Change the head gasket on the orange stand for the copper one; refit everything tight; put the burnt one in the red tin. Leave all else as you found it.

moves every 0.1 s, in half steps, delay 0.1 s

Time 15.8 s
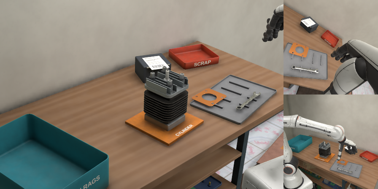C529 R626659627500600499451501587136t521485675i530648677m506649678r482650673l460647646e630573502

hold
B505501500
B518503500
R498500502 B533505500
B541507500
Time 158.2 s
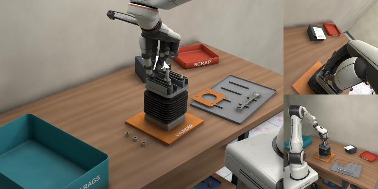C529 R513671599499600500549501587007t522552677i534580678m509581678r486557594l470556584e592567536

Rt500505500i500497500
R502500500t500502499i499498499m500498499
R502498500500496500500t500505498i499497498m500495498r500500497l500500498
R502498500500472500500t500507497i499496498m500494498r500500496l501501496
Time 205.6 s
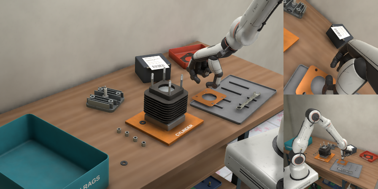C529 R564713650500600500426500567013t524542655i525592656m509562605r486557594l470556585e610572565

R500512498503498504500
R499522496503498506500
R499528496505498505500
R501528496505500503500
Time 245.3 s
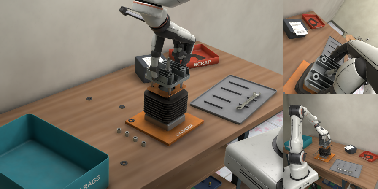C529 R526671599500600500567500574106t522502677i534629678m509630678r486561579l469559572e596566535

R502522500
R504516499498500502500
R504512499
R504510499
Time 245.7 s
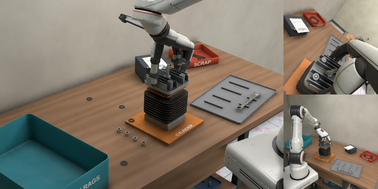C529 R526677599500600499567501574106t522502677i534629678m509630678r486561579l469559572e594567536

R502510500
R502506500
R502502500
hold
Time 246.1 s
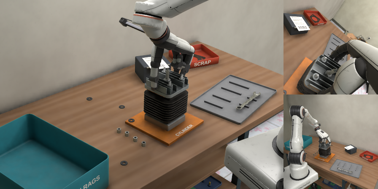C529 R526680599500600500567500574106t522502677i534629678m509630678r486561579l469559572e593567537

R504498499
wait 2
R502502500500500500500t500513501i500493501m500493500
Rt500499500i500499500m500499500
Ri500501500m500501500
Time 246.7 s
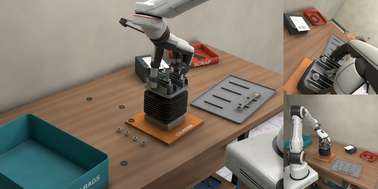C529 R526680599500600500567500574107t522501677i534630678m509630678r486561579l469559572e592567537

Rt500499500i500502500m500502500
R504500499t500499500i500503500m500503500
Rt500498500i500503500m500503500
Rt500497500i500503500m500503500
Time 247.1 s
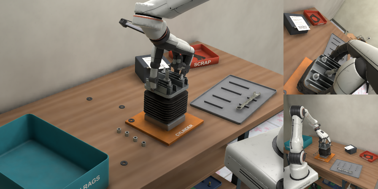C529 R526680599500600500567500574113t522499677i534633678m509633678r486561579l469559572e592567537

hold
Rt500500501i500502500m500502500r500499502l500499502
Rt500501500r500497509l501497508
R502494500t500498500i500503500m500503500r500498506l501498505
R502484500i500503500m500503500r500499504l501498508
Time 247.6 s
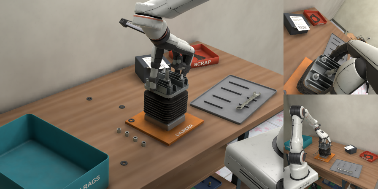C529 R526680599500600500567500574117t522497677i534635678m509636678r486559585l469557577e593567537

R502468500r500498505l501499506
R504450499r500497505
R504438501r500498504
R504436501r500500503l500500501
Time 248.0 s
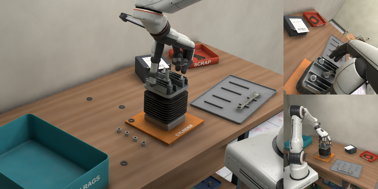C529 R526672599500600500567500574122t522494677i534638678m509638678r486556591l470556584e596566535

R502448500
R502464500r500501502
R502480500
hold
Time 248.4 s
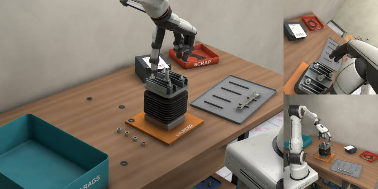C529 R526663599500600500567500574122t522494677i534638678m509638678r486556593l470556584e599565534

R502498500
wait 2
Ri499500500m500499500
Rt500498500i497503500m499480497
Rt500494500i492507500m498443475
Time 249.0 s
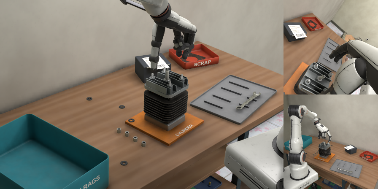C529 R526662599500600500567500574122t522494677i534638678m509638678r486557594l470556584e599565534

Rt500492499i491508499m499433449
Rt500493498i491506498m501449434
Rt500496499
hold
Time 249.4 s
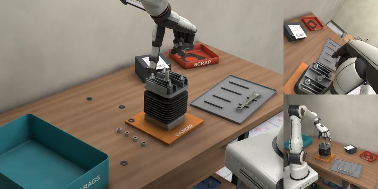C529 R526662599500600500567500574098t522486676i523647677m508564618r486557594l470556584e599565534

Rm500499494
hold
hold
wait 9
R502498500500504500500
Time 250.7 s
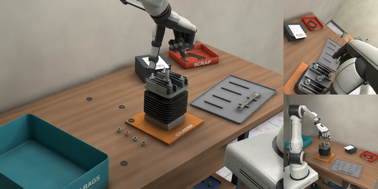C529 R526662599500600500567500574098t521484675i522646677m509562605r486557594l470556584e599565534

R502498500500508500500t500507501i500496501
R500500500500514500500t500513501i500491501
R498500498500520502500t500515501i500488501
R497500496500528502500t500513500i500493499
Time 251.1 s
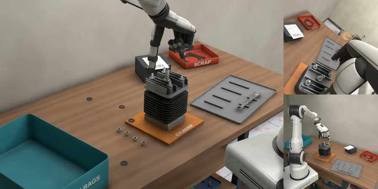C529 R526662599500600500573500568083t522494676i522636680m509562605r486557594l470556584e597565535

R497500496500534500500t500513500
R495502497500536500500t500513500i500495499
R495500497500536500500t500513500i500490499
R495500497500536500500t500511500i500489500
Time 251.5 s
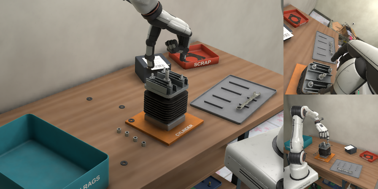C529 R524662598499600501588500548063t522510677i522629678m509562605r486557594l470556584e590568538

R496500499500538500500t500510497i500489500
R496502499500538500500t500509492i500488495
R496502499500538500500t500509485i499488490
R495500497502536500500t501507486i501488483
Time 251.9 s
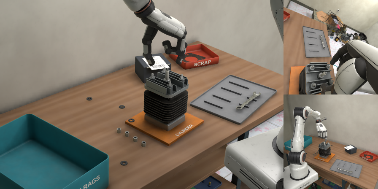C529 R523662598500600502598500520041t522524671i522612675m509562605r486557594l470556584e583572542

R495500497502536502500i502489483
R495500497500538502500t501506492i502490489
R495500497500538500500t501510494i501492495
R495500497500536500500t502515494i500499502m500500499r500501499l501500499
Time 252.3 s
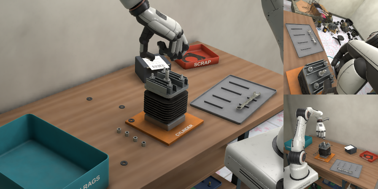C529 R521663597500600504600500492026t523532657i524598657m509562605r486557594l470556584e578575546

R495502497500538500500t500498499i500498500m500500501r500501500l501500500
R496500499500536500500t500496500i500498499m500500501
R494500499500536500500t500498501r500500501
R486504498502538500500t500506498i501493497m500500499r500500499l500500499
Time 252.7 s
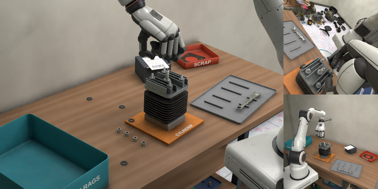C529 R519663597503600504592499461021t524535655i524595656m509562606r486557594l470556584e573580552

R477510498502538500500t501515496i502487495m500500495r500500496l500500497
R465516498502538500500t500503500i500498500m500500499r499500500l500499500
R454520502502536500500t500498502i499504502m500500502l500500501
R443524501504536499500r500500503l500500502
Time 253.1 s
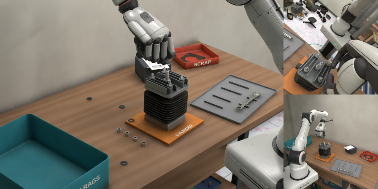C529 R512666597506600505577499436011t524543654i525590655m509561604r486557593l470555584e567588558

R438530502504536499500r500500501
R440534502504534499500
R448538503502530500500
R460546503502522502500
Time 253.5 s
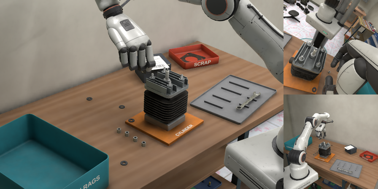C529 R500673597510599506560499420016t524540655i524593656m509562606r486557594l470556585e559598563

R472556503502516502500
R486564500
R496572501501502504500
R502572500
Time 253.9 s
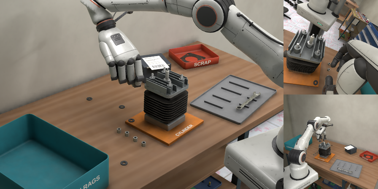C529 R495686597512599506551499414016t524540655i524593656m509562606r486557594l470556585e554608566

R504570501
R506566501
R506562499
R506554499
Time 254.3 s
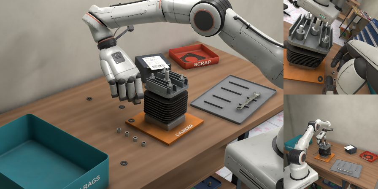C529 R495702597511599506551499414016t524540655i524593656m509562606r486557594l470556585e552612567

R506548499
R506540501500500502500
R506532499
R504520499
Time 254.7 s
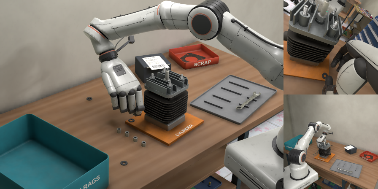C529 R496713597511599506551499414016t524540655i524593656m509562606r486557594l470556585e551615568

R504510499
R502504500
hold
R502498500
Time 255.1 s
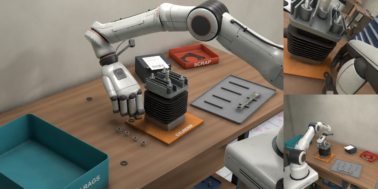C529 R496715597510599506551500414016t524540655i524593656m509562606r486557594l470556585e551616568

hold
Rt500503499i500497500
R504502499t501505499i500498500m500500499r500500499
R504510497498500500500t500502500m500501500r500500501
R504518497t500501500m500500499r500500499
R504522499498500500500t500502499i500497499m500500496r500501496l501501497
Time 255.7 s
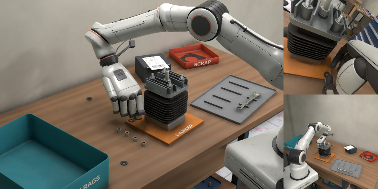C529 R497717597510599505551499414012t524543654i524592656m509562605r486557594l470556585e550617569

R504520499498500502500r500500496l501501496
R502516500498500502500t501503499m500500495r500500496
R502512498t500498501i500501501m500500503r500500503l500499502
R502508500m500500503r500500503l500500503
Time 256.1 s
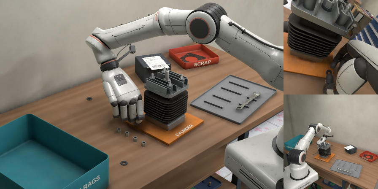C529 R497721597510599504551498414008t525546653i525589656m509562600r486557589l470556581e550619570

R504504499
Rm500501502r500500502l500500501
Rt500498501
Rt500502501i500498501
Rt500505501i500496501
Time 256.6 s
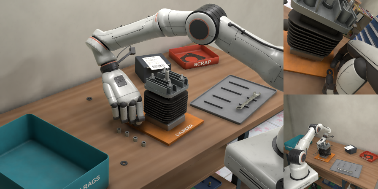C529 R497722597510599504551498414010t524544654i525589656m509562605r486557594l469556584e550619570

R502504500
Ri500495500
Rt500502500i500496500
R504504499t500498500i500499500
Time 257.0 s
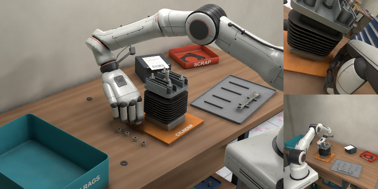C529 R496722597510599504551498414003t525549654i525585656m509562605r486557594l469556584e550620570

Rt500499500r500500499
Rt500501499i500498499m500500495r500500496l501501496
hold
Rt500502500i500497500r500500496
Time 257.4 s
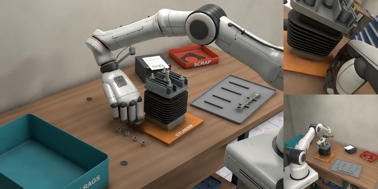C529 R496722597510599504551498414004t525548654i525585656m509562602r486557592l470556582e550620570

Rm500500496r500500496l501501497
Rm500500496r500500496l500501497
hold
Rm500500496r500501496l500501497
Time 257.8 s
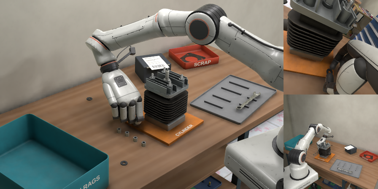C529 R496722597510599504551498414004t525548654i525584656m509562597r486557586l470558578e550619570

hold
Rt500503499i501497499m500500496r500501497l500501497
Rm500501497r499502498
hold
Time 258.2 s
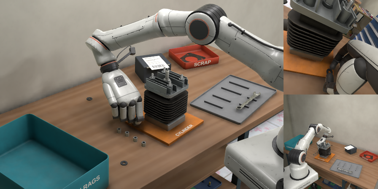C529 R496722597510599504551498414004t525548654i526584656m509563592r486558583l469559575e550620570

hold
R504500501
R504496501
R504488499
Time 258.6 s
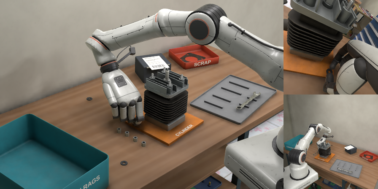C529 R497722597510599504551498414004t525548654i526584656m509563591r486559582l469559574e550619570

R502480500i500497499r500501499
R498470500t500501500i500498500m500500502r500500501l501499501
R498466498m500499503r500500502l501499502
R498470498m500499504r500499503
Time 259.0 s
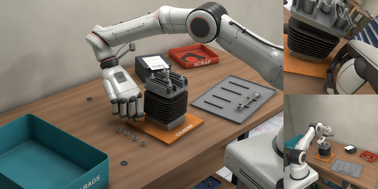C529 R496718597509599504551499414004t525548654i526584657m509563592r486560583l469558575e550618569

R500478498t500503499i500498499l501499502
R502488500
hold
hold
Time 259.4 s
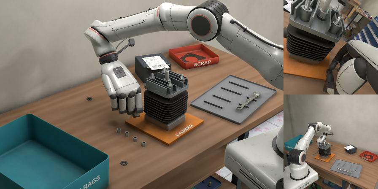C529 R496714597509599504551498414003t524548654i525584657m509562595r486559585l470557577e551616569

hold
R502490500
R502480500
R502464500
R502450498
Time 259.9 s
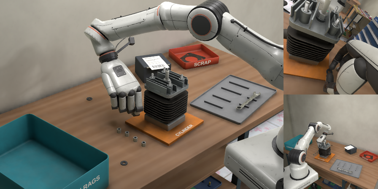C529 R496711597509599504551498414003t524548654i525584657m509562595r486559585l470557577e551615568

R502432500
R502422498
R502418500
R502418500i501497498m500500501
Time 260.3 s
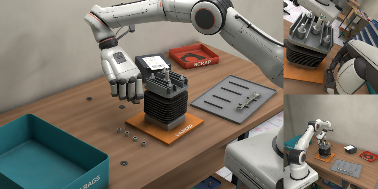C529 R495699597509600504551499414003t524548654i525584657m509562595r486559585l470557577e553610567

R502416500t501503499m499500500
R504420497i501496498m500500499r500501499l500500499
R510428498t501504499m500501498r500501498l500501498
R518438501m500501497r500501497
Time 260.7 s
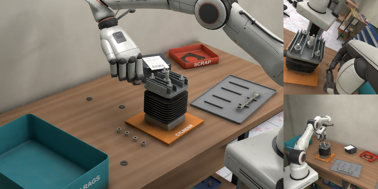C529 R495681597509600504551499414003t525548654i526584656m509562595r486559585l470557577e555606566

R531454503
R543472503m500500498l501500499
R553488503
R558496505
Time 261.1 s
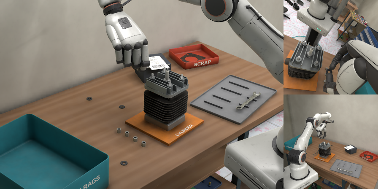C529 R502671598509600504551499414004t525548655i526584656m509563592r486560582l469558575e562596564

R551504504
R545508503
R531512501
R518512501
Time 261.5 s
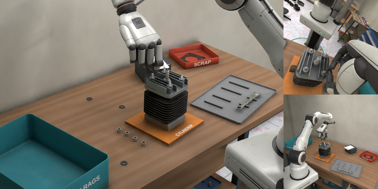C529 R511672599509600504551499414004t525548655i526584656m509563592r486560582l470558575e567591563

R508512499i500497499
R504508499t500503499i500498500m500500501r500500501l500500501
Rm500500503r500500502l500499502
Rr500499502
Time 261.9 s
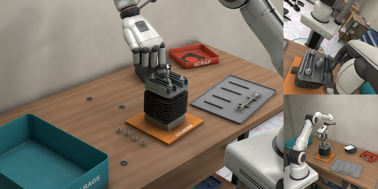C529 R513675599510599504551498414004t525548655i525584657m509563592r486560583l469558575e568590563

Rm500499503r500499502l501499502
hold
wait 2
R504500499
R504504499
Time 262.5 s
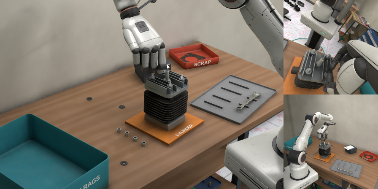C529 R513675599510599504551498414003t525548655i525584657m509562596r486559585l470557577e568590563

R502506500
R502506500
R502506500
R504506499
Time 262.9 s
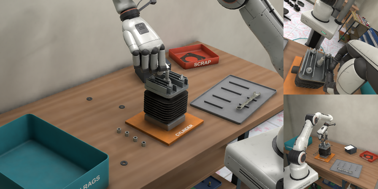C529 R513676599510599504551498414003t525548655i525584657m509562596r486559585l470557577e567590564

R504506499
hold
hold
hold
